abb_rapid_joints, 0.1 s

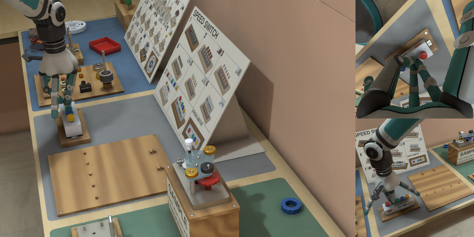R joints -46 52 78 0 49 51, 506 457 890, 1 0 -100, 100 -9 1, 3, tips 0 -10 146, 112 -37 129, 5 6 151, -8 6 151, -112 -36 130. Torso joints 720. Camera 335 -1027 1642, 28 82 -50, 93 -35 -6
MoveAbsJ [-45.8,52.1,78.2,-0.3,49.2,50.9], vmax, fine, tool0;
g_MoveTo 2.6;
Set_thumb [0.0,-10.4,146.2];
Set_index [112.5,-36.7,129.1];
Set_middle [5.1,5.8,150.8];
Set_ring [-8.1,5.7,151.4];
Set_little [-112.1,-36.5,129.7];
Set_torso [720.1];

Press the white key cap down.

MoveAbsJ [-45.8,53.7,77.7,0.0,48.4,50.6], vmax, fine, tool0;
g_MoveTo 0.0;
Set_thumb [0.0,-8.3,146.1];
Set_index [112.9,-37.0,128.7];
Set_middle [2.2,5.2,150.0];
Set_ring [-5.3,7.9,150.8];
Set_little [-112.5,-36.7,129.3];
Set_torso [719.2];
